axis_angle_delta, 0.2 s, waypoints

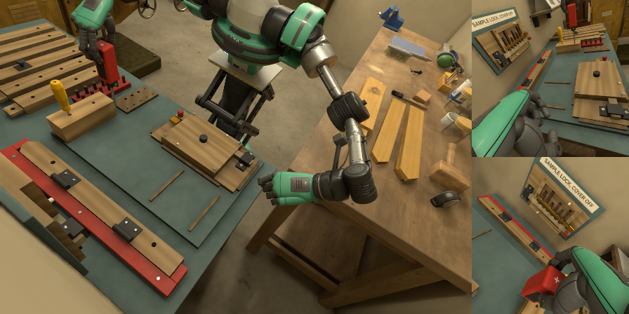R 532 -167 1102, -2 1 -100, 98 18 -1, 36, tips 15 21 124, 23 72 125, 6 72 125, -10 42 56, -22 41 51. L 504 403 989, -28 -23 -93, -57 82 -3, 12, tips 18 -28 107, 18 -66 108, 7 -44 74, -10 -40 66, -21 -39 59. Base. Camera 907 410 1515, -61 -20 -77, -54 82 21

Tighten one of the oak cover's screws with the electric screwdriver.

right position: -1.5 5.1 -0.2; rotation: 0.07 -0.06 1.00 6.0; gripper: 2.2; thumb: 0.3 2.9 -0.9; index: -0.1 -1.5 -0.4; middle: 0.0 -1.4 -0.5; ring: 0.0 0.0 0.0; little: 0.0 0.0 0.0
left position: 0.0 0.0 0.0; gripper: 1.2; thumb: 0.0 0.0 0.1; index: 0.0 0.1 0.1; middle: 0.0 0.0 0.0; ring: 0.0 0.0 0.0; little: 0.0 0.0 -0.1
base: 0.0 0.0 0.0
